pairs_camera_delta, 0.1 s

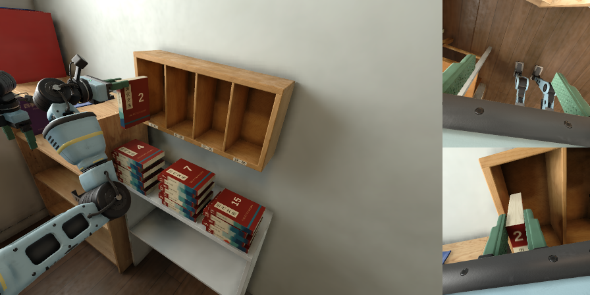R -333 -217 705, 49 -40 77, 86 35 -37, 23. L -729 -25 770, -12 85 52, 93 28 -25, 110. Base. Camera 685, 12 -85 -52

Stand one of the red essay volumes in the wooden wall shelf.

R: position x=+20 y=-15 z=+32 rotation rx=+0.3 ry=+0.2 rz=-0.2 grip=-23 | L: position x=+0 y=+0 z=+0 | base forward=+0 left=+0 turn_left=+0.0
